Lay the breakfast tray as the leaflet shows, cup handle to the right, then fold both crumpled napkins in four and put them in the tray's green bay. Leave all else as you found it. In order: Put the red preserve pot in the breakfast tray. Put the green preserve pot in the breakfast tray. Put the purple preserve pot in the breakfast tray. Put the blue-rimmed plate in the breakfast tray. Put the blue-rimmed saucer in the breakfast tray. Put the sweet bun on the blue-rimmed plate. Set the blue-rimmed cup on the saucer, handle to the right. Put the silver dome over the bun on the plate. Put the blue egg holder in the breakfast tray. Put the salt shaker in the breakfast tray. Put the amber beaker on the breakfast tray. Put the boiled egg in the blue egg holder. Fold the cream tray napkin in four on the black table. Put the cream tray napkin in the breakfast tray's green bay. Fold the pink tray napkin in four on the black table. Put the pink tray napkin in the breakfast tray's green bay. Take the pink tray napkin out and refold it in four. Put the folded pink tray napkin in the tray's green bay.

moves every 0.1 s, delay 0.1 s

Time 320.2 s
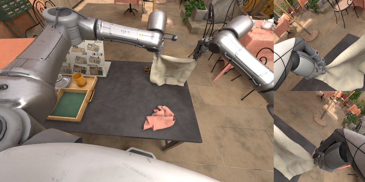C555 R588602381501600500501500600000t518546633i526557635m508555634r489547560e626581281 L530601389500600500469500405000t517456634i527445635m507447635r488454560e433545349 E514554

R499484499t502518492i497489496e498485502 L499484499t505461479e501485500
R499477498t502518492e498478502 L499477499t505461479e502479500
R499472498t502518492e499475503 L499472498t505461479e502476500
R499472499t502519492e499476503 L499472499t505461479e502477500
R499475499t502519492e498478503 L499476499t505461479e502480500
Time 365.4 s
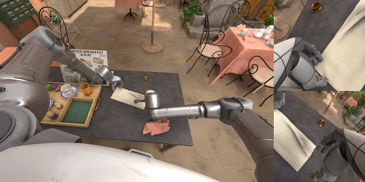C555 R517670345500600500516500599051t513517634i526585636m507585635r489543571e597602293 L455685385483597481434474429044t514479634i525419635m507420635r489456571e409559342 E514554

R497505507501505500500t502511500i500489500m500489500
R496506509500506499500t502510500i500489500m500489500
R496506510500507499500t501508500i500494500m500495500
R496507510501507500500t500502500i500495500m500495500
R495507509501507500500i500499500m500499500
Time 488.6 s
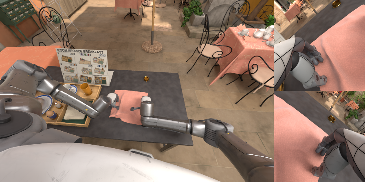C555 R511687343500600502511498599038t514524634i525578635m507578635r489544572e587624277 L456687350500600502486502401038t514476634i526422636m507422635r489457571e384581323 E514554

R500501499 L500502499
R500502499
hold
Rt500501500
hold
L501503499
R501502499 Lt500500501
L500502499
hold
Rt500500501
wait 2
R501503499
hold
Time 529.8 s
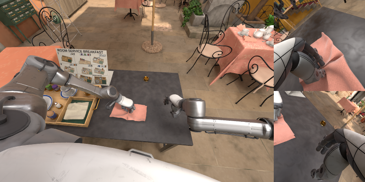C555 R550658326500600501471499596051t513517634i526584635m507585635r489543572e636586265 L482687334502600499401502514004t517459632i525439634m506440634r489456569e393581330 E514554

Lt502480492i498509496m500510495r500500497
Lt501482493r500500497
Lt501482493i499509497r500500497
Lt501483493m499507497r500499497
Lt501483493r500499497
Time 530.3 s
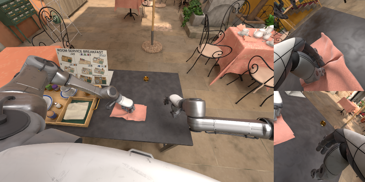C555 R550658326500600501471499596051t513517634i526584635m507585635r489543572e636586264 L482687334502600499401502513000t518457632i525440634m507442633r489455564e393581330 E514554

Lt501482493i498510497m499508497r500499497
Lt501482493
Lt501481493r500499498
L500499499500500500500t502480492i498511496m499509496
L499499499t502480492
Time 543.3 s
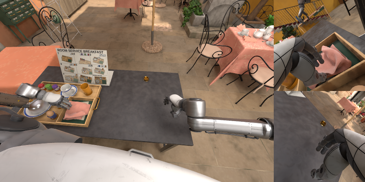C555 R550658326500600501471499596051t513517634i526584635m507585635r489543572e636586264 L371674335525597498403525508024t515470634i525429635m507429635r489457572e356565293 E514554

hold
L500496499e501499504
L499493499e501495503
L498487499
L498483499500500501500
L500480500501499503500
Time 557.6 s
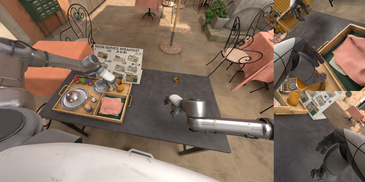C555 R550658326500600501471499596051t513517634i526584635m507585635r489543572e636586264 L454661369500600500406500535024t515469634i525429635m507429635r489457572e385561329 E514554

L524498502 B494517505
L523498501500501500500 B495516505
L522499500501501500500 B495516505
L522499500 B495516505
L522499501500501500500e518501511 B495516505
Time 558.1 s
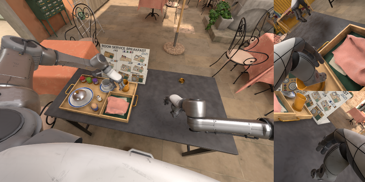C555 R550658326500600501471499596051t513517634i526584635m507585635r489543572e635586264 L464661370500600500407500537024t515469634i525429635m507429635r489457572e391562333 E514554

L520498501500501500500 B496515504
L520499500 B496515504
L520499500501501500500 B496514504
L519499500 B496514504
L518498500500501500500 B496513504
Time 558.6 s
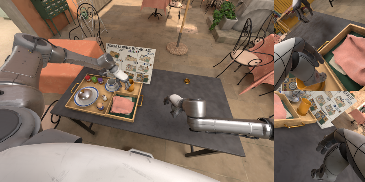C555 R550658326500600501471499596051t513517634i526584635m507585635r489543572e635586264 L474660371500600500408500539024t515469634i525429635m507429635r489457572e399562338 E514554

L518498499 B496513504
L516499499500501500500 B496512504
L516499500 B496512504
L515499500 B497511503
L514499499 B497510503
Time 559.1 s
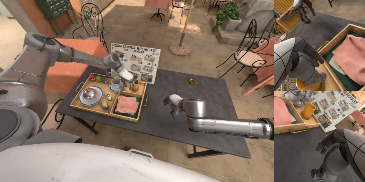C555 R550658326500600501471499596051t513517634i526584635m507585635r489543572e636586264 L484660371500600500408500540024t515469634i525429635m507429635r489457572e406563341 E514554

L513499499500501500500 B497509503
L512499500 B497509503
L512498499 B498509502
L510499499 B498508502
L509499499 B498507502
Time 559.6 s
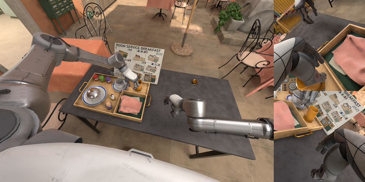C555 R550658326500600501471499596051t513517634i526584635m507585635r489543572e635586264 L489660371500600500409500541024t515469634i525429635m507429635r489457572e410564342 E514554

L508499499 B498506502
L508499499501501500500 B498505501
L506499499 B499504501
L505499499 B499504501
L504499499
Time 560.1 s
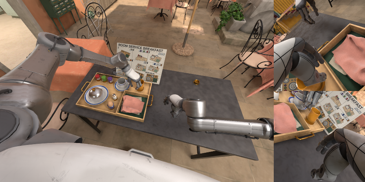C555 R550658326500600501471499596051t513517634i526584635m507585635r489543572e635586264 L493660372500600500409500542024t515469634i525429635m507429635r489457572e413564343 E514554

B499502501
L501499499
L501499499
hold
hold
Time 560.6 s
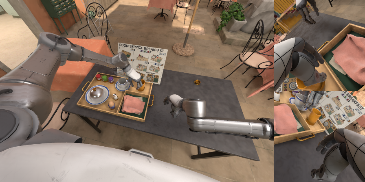C555 R550658326500600501471499596051t513517634i526584635m507585635r489543572e636586264 L494660372500600500409500542024t515469634i525429635m507429635r489457572e414564343 E514554

hold
hold
R496500499500501500500t500502500i500499500m500498500
R491500499500503500500t501505500i500495500m500495500
R485501500499504500500
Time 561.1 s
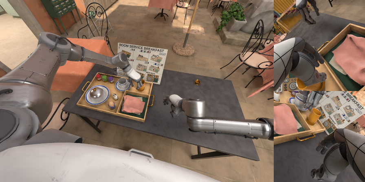C555 R549658326500600500473500596048t513519634i526583635m507583635r489543572e634588265 L494660372500600500409500542024t515469634i525429635m507429635r489457572e413564343 E514554

R480502501499506500500t501504500i500496500m500496500
R474504502499508500500t500505500r500500499
R469505502499509499500t500499500r500500499e471523522
R465505501499510499500t500501500i500499500m500498500e466524524
R464505501499511499500t500499500m500499500r500500501e463525523
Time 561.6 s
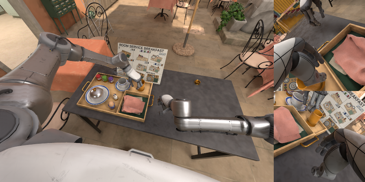C555 R535660327500600498487502599040t514523634i526579635m507579635r489543571e622598274 L494660372500600500409500542024t515469634i525429635m507429635r489457572e413564343 E514554

R464505502499511500500r500500501e462524521
R464505502499510500500m500501500
R465505502499510500500
R465505501498511499500
R465505501499511499500e457517514
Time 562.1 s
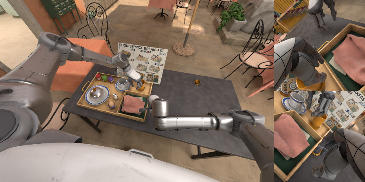C555 R515663329499600495508505600039t514523634i526578635m507579635r489543572e602610282 L494660372500600500409500542024t515469634i525429635m507429635r489457572e414564343 E514554

R465505502499511500500e457515512
R469506502499511500500e460514508
R474509501499510500500e464513505
R478516500500506500500
R482522500500503500500
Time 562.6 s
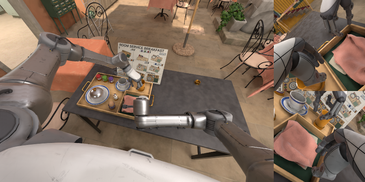C555 R502668330499600493523507597039t514523634i526578635m507579635r489543572e583618286 L494660372500600500409500542024t515469634i525429635m507429635r489457572e414564343 E514554

R488523499
R494520499
R498515499
R499511498
hold
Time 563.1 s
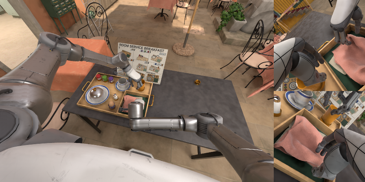C555 R498678330499600493524507597039t514523634i526578635m507579635r489543572e578621284 L494660372500600500409500542024t515469634i525429635m507429635r489457572e414564343 E514554

R500501499
Re501496504
hold
hold
hold
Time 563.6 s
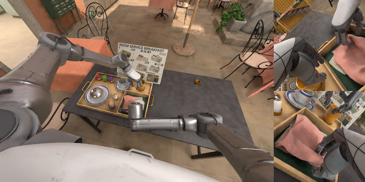C555 R498679330499600493524507597039t514523634i526578635m507579635r489543572e578621284 L494660372500600500409500542024t515469634i525429635m507429635r489457572e414564343 E514554

hold
hold
R500498498
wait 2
R501499499
hold
R501500499t500503500i500497500m500497500
R501501499t501504500i500496500m500495500
R500502499i500496500m500495500
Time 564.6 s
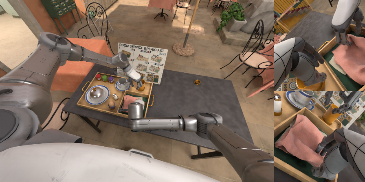C555 R498679330499600493524507597035t514525634i526576635m507576635r489543572e578621284 L494660372500600500409500542024t515469634i525429635m507429635r489457572e414564343 E514554

Rt501503500i500496500m500495500
Rt500503500i500496500m500495500
Rt500503500i500496500m500495500
Rt500503500i500496500m500495500
Rt500503500i500496500m500495500
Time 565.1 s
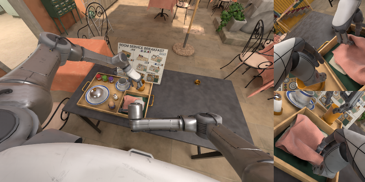C555 R498679330499600493524507597024t515529634i526570635m507569635r489543572e578621284 L494660372500600500409500542024t515469634i525429635m507429635r489457572e414564343 E514554

Rt501503500i500496500m500495500
Rt501504500i500496500m500495500
Ri500496500m500495500
R501499499t501504500i500496500m500495500
R501498499i500496500m500495500
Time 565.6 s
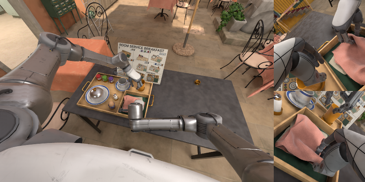C555 R498679330499600493524507597011t516535634i526563635m507560635r489543572e578621284 L494660372500600500409500542024t515469634i525429635m507429635r489457572e414564343 E514554

R502495499t501504500i500495500m500495500
R502491499i500495500m500495500
R503488499t501503501i500495500m500495500
R503486499500499500500t501504501i500495500m500494500
R504484499i500495500
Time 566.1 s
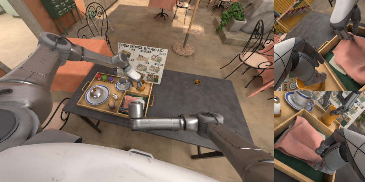C555 R499675330498600493524507597001t516538635i526557636m507554636r489543572e579620285 L494660372500600500409500542024t515469634i525429635m507429635r489457572e414564343 E514554

R504483499501500500500t501506499i500495499
R505483499502500500500t501508499i499495499
R505484500503500499500t501506498i499498499m500497498e505493505
R506484500t502515496i498494498m499493496r500500498e505492506
R505484500502500499500t503524491i497489496m498488493r500500497e505493505
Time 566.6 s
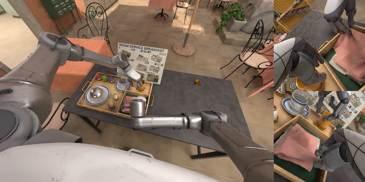C555 R501666330499600496524504597000t517539635i526555636m507553637r489543571e582618287 L494660372500600500409500542024t515469634i525429635m507429635r489457572e414564343 E514554

R506484500502500500500t503529488i496486494m498486491r500500497e505495504
R505485500502500500500t503529488r500500497
R505486499502500499500t503527489i495488495m501489493r500500497
R504488499t503526489r500500497
R503491499501500500500t503526489r500500497
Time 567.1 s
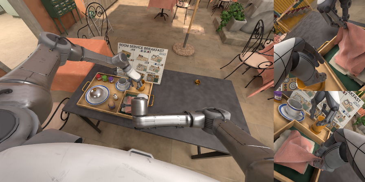C555 R503659331500600500523500597000t517541635i526553636m507551635r489543566e584615288 L494660372500600500409500542024t515469634i525429635m507429635r489457572e414564343 E514554

Rt503526489r500501497
R502498499t503526489r500501497
Rt503526489r500501497
Rt503526489
Rt503526489r500501498 Lt500501500i500499500m500499500
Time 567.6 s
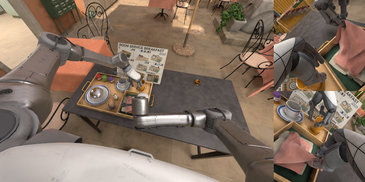C555 R504658331500600500524500597000t517541635i525553636m508551635r489545562e584615288 L494660372500600500409500542024t515469634i525429635m507429635r489457572e414564343 E514554

R502498498t503526489 L501498499500499500500t499504500i500496500m500496500
R504495498t503526489r500502499 L501496498500498500500t499508500i500492500m500492500
R507492498t503526489 L501493498500497500500
R510489497t503526489 L502491498500495500500
R514486496t503526489 L502489498500494500500
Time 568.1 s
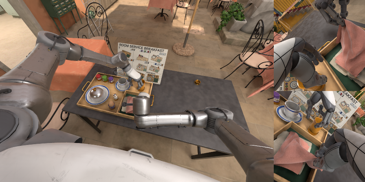C555 R506656331500600500524500597000t517541635i525553636m508551635r489547560e587614288 L495658371500600500407500538039t514477634i525422635m507422635r489457572e413563343 E514554

R517483496500501499500t503526489e515491501 L503486498500492500500
R519482496t503526489e516490501 L505485496500491500500
R520481496t503526489e518490500 L506486495500491500500
R521480495t503526489e518492498 L507489494500491500500
R521480495500501500500t503526489e518491498 L507492493500491500500
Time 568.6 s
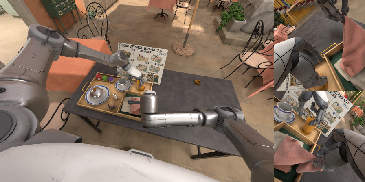C555 R515647329500600500524500597000t517541635i525554636m508551635r489547560e595611287 L497652370500600500403500523040t514477634i525421635m507421635r489457572e410556343 E514554

R522482495t503526489 L506494493500490500500
R523485495t503526489 L506495494500490500500
R524488495t503526489 L506497493500491500500
R526491495t503526489 L506497493500491500500
R528494494t503526489e526490488 L507497493500490500500
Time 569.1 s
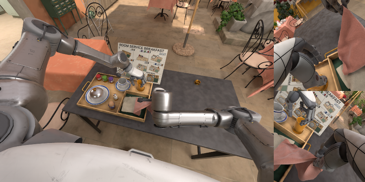C555 R529640327500600500525500597000t517541635i525554636m508551635r489547560e605607283 L500650367500600500400500504040t514477634i525421635m507421635r489457572e410551343 E514554

R528498494t503526489e527490486 L508497492500490500500
R528502494t503526489e526491483 L509498491501491500500
R528504494t503526489e525492481 L508498491501491500500
R528505494t503526489e525492480 L508498491500491500500
R527505494t503526489e524492479 L508498491500491500500
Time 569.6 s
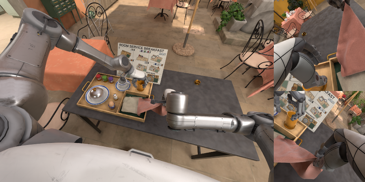C555 R541641324500600500525500597000t517541635i525554636m508551635r489547560e619603274 L503650364500600500401500489040t514477634i525421635m507421635r489457572e414545345 E514554

R526506495t503526489e523491479 L508498491500491500500
R526507495t503526489e522491478 L508497491500490500500
R526508494t503526489e521491477 L508498491500490500500
R526508494t503526489e520491477 L508498491500491500500
R525510495t503526489e518491478 L508499491500491500500
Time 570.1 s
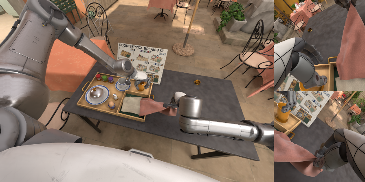C555 R556645322500600500525500597000t517541635i525554636m508551635r489547560e630598262 L508649360500600499405500470040t514477634i525421635m507421635r489457572e422537347 E514554

R525511495t503526489e517490478 L508499491500491500500
R524511495t503526489e515491478 L508499492501491500500
R523513494t503526489e514492478 L508500492501490501500
R523514494501501500500t503526489e512492479 L509500491500490501500
R523515494t503526489 L510500491500491500500
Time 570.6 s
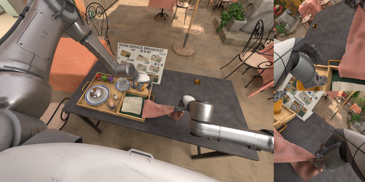C555 R567652320500600500525500597000t517541635i525554636m508551635r489547560e637594251 L512649356500600500410500456040t514477634i525421635m507421635r489457572e435531348 E514554

R522515495t503526489 L510501490500491500500
R521515495t503526489 L509502491501490500500e520500501
R521515495t503526489 L510502491501490500500e518502501
R521515494t503526489 L510502490500491500500e519504500
R521515494t503526489 L510502490500491500500e517506500
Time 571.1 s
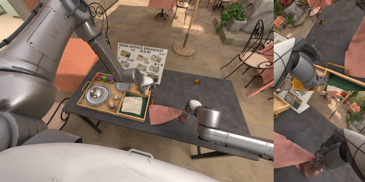C555 R580660317501600500526500597000t517541635i525554636m508551635r489547560e642591241 L518651351500600499420500440040t514477634i525421635m507421635r489457572e445530348 E514554

R522515495t503526489 L510503490501491500500e513511501
R521515495500500500500t503526489 L511504491501491500500e510514502
R521516495t503526489 L511504490500491500500e508516502
R521515495t503526489 L511504491500490500500e506517502
R522514495t503526489 L511504491501490500500e505520502
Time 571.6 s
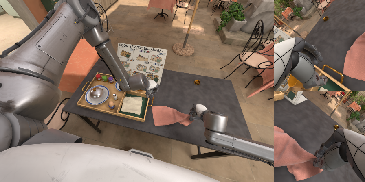C555 R591669315500600500526500597000t517541635i525554636m508551635r489547560e644588233 L524653347500600499432499427040t514477634i525421635m507421635r489457572e450537349 E514554

R522513494t503526489 L511504490501491500500e507521501
R523512494t503526489 L511503490501491500500e505522501
R523512493t503526489 L511504490500490500500e505524501
R523511494t503526489 L511504490500490500500e510521500
R523510493t503526489 L511504491500491499500
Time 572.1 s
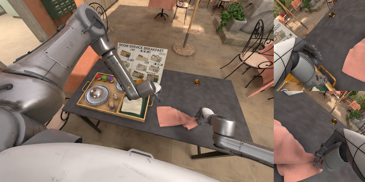C555 R604675313500600500526500597000t517541635i525554636m508551635r489547560e646584227 L530655343500600499445499416040t514477634i525421635m507421635r489457572e453547349 E514554

R522509493t503526489 L510504491501491500500
R520507494t503526489 L509502492501492500500
R516507495t503526489 L508502493501494500500
R512505497t503526489 L505501495500495500500
R507503497t503526489 L502501496500496500500
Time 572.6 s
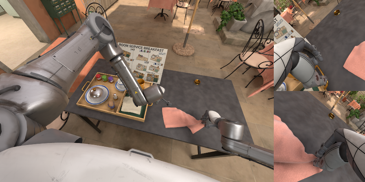C555 R612679310500600500526500597000t517541635i525554636m508551635r489547560e647583223 L534656340500600500456499410040t514477634i525421635m507421635r489457572e459551348 E514554

R504501498t503526489 L501500498
Rt503526489
Rt503526489
Rt503526489
Rt503526489
Rt503526489
Rt503526489 L498499499
R497499499t503526489 L497499499
Rt503526489
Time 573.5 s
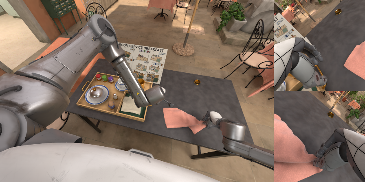C555 R613680310500600500526500597000t517541635i525554636m508551635r489547560e647583222 L534656339500600500456500410040t514477634i525421635m507421635r489457572e460552348 E514554

Rt503526489
Rt503526489
R499499500t503526489
Rt503526489 L499500499t500499500i500501500m500501500
Rt503526489 L501501496500499500500
Rt503526489 L503502492500497500500
Rt503526489 L506504486501495500500
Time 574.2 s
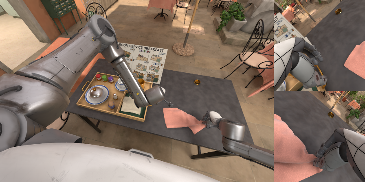C555 R613680310500600500526500597000t517541635i525554636m508551635r489547560e647583222 L535657338500600500458499409038t514476634i525422635m507422635r489457572e462553348 E514554

Rt503526489 L509506482501494499500
Rt503526489 L513508477501492499500e525518491
Rt503526489 L514509474501490500500e530520488
Rt503526489 L516510471501489500500e528528486
Rt503526489 L516512469501489500500e520543484
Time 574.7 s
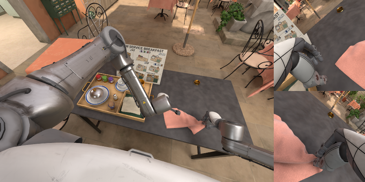C555 R613681310500600500526500597000t517541635i525554636m508551635r489547560e646584222 L541663328500600501471501404038t514476634i525422635m507422635r489457572e473565343 E514554

Rt503526489 L517511470501489500500e513552481
Rt503526489 L516511469501489500500e516548478
Rt503526489 L516511470502488500500e523537476
Rt503526489 L516512470502488499500e528528475
Rt503526489 L515514473501489499500e525525475
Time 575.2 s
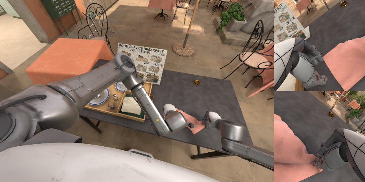C555 R613681310500600500526500597000t517541635i525554636m508551635r489547560e646584222 L550669313500600502491502400038t514476634i525422635m507422635r489457572e483586332 E514554

Rt503526489 L513516477501491499500e516532474
Rt503526489 L509522482501494500500e503540473
Rt503526489 L505526487e495543474
Rt503526489 L502525492e491536478
Rt503526489 L500522496e491528483
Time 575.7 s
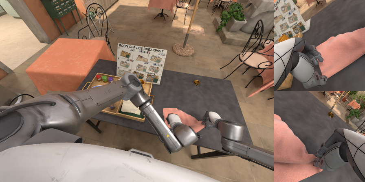C555 R612681311500600500526500597000t517541635i525554636m508551635r489547560e646584223 L556680304499600503503503400038t514476634i525422635m507422635r489457572e485604320 E514554

Rt503526489 L499516498e492520487
R499499499t503526489 L499511499e494514491
Rt503526489 L499505499
Rt503526489
Rt503526489
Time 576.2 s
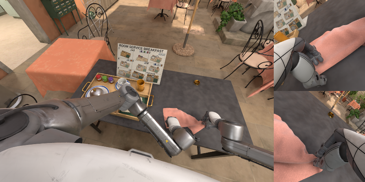C555 R612681310500600500526500597000t517541635i525554636m508551635r489547560e646584223 L556686303500600504502504400038t514476634i525422635m507422635r489457572e482610316 E514554

Rt503526489
Rt503526489 L499500500
Rt503526489 L499501500e498504497
Rt503526489 L499502499e497507495
Rt503526489
Rt503526489
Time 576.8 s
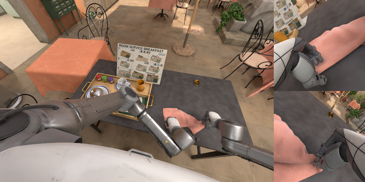C555 R612681310500600500526500597000t517541635i525554636m508551635r489547560e646584223 L556687303500600504502504400038t514476634i525422635m507422635r489457572e481612315 E514554

Rt503526489
Rt503526489
Rt503526489
Rt503526489
Rt503526489 Lt500498500i500502500m500502500
Rt503526489 Lt501495500i500505500m500505500
Rt503526489
Rt503526489 Lt501495500i500505500m500505500
Rt503526489 Lt501496500i500505500m500505500
